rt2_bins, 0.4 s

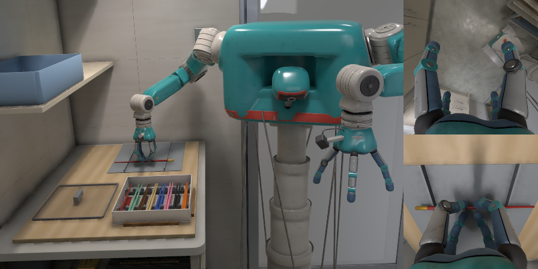R 19 -553 824, 2 0 -100, -44 -90 -1, 19, tips 0 -16 123, 16 0 123, 0 16 123, -17 0 123. L 503 204 1010, 0 0 -100, 0 -100 0, 126, tips 0 73 123, 73 0 123, 0 -73 123, -73 0 123. Base. Camera 1394 208 1387, -89 -34 -29, -35 94 -4

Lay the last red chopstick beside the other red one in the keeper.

0 128 128 125 128 128 128 255 128 133 128 122 128 128 128 123 128 134 128 128 128 128 128 128 128 128 0 128 128 128 128 128 128 128 128 128 128 128 128 128 128 128
